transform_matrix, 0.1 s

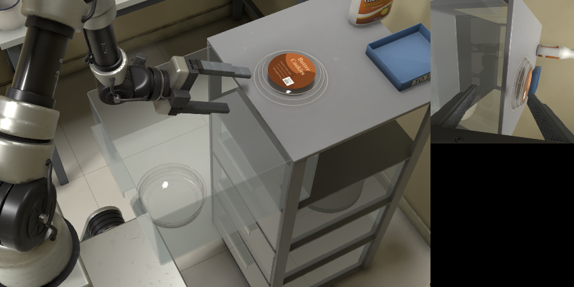R 519 223 217, 89 -16 -42, 42 -7 91, 100. Camera 87 -554 1269, 26 52 -81, 89 -46 -1
matrix: 0.175 0.416 0.892 0.519 0.985 -0.070 -0.160 0.223 -0.004 0.907 -0.422 0.217; gripper: 0.100

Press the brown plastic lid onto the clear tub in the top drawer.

matrix: 0.174 0.417 0.892 0.556 0.985 -0.071 -0.159 0.216 -0.003 0.906 -0.423 0.212
